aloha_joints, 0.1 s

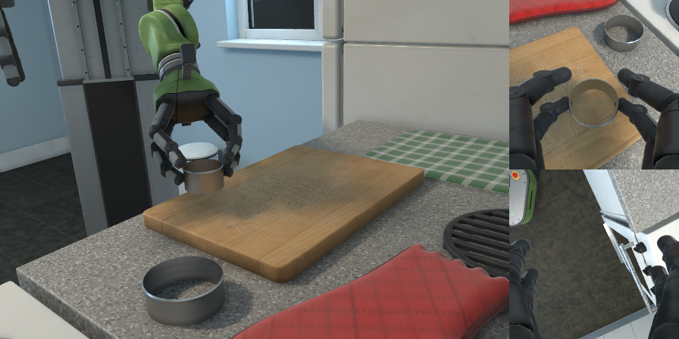R joints -19 36 49 31 133 140 128, 629 22 209, 6 14 -99, 94 32 11, 126, tips 18 -74 147, 18 74 147, -18 74 147, -18 -74 147. L joints 5 -7 43 69 155 62 -96, 689 282 88, 78 19 -60, 24 -97 1, 47, tips 18 31 147, 18 -31 147, -18 -33 147, -18 33 147. Torso joints 802. Camera 1316 323 303, -94 4 -34, 6 100 -6
[0.089, -0.117, 0.749, 1.202, 2.704, 1.076, -1.673, 0.37, 0.018, 0.031, 0.147, 0.018, -0.031, 0.147, -0.018, -0.033, 0.147, -0.018, 0.033, 0.147, -0.335, 0.622, 0.851, 0.541, 2.316, 2.445, 2.241, 1.00, 0.018, -0.074, 0.147, 0.018, 0.074, 0.147, -0.018, 0.074, 0.147, -0.018, -0.074, 0.147, 0.802]

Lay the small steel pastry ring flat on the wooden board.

[0.159, -0.139, 0.755, 1.222, 2.662, 1.089, -1.639, 0.37, 0.018, 0.032, 0.147, 0.018, -0.031, 0.147, -0.018, -0.025, 0.146, -0.018, 0.026, 0.145, -0.335, 0.622, 0.852, 0.541, 2.315, 2.445, 2.241, 1.00, 0.018, -0.074, 0.147, 0.018, 0.074, 0.147, -0.018, 0.074, 0.147, -0.018, -0.074, 0.147, 0.802]
